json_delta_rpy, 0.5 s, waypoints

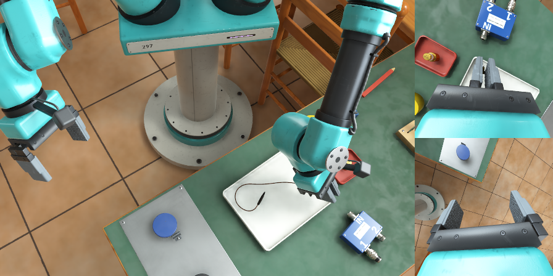R 618 -310 261, 47 23 -85, 80 -53 30, 94. L 700 213 60, 43 45 -79, 73 -68 1, 9. Camera 918 -96 875, -43 7 -90, 14 99 1

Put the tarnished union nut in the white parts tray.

{"right": {"position": {"x": 0.0, "y": 0.0, "z": 0.1}}, "left": {"position": {"x": -0.3, "y": 0.5, "z": -13.3}, "rotation": {"roll": 0.0, "pitch": -0.1, "yaw": -0.1}, "grip": 0.00}}
